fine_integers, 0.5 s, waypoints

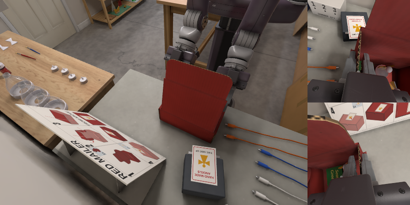R 560 -93 186, 72 -4 -70, -9 -100 -3, 16. L 556 89 164, 79 5 -61, 8 -100 2, 16. Base. Camera 906 90 615, -47 -36 -80, -52 85 -8
55962,-9298,18552,28818,-1398,12219,1574,55607,8925,16406,-28049,-1220,-13750,1572,0,0,0

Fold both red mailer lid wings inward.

55343,-9759,18358,28802,-1448,12264,341,55231,9159,16026,-27639,-1607,-14175,1535,-1,-2,1
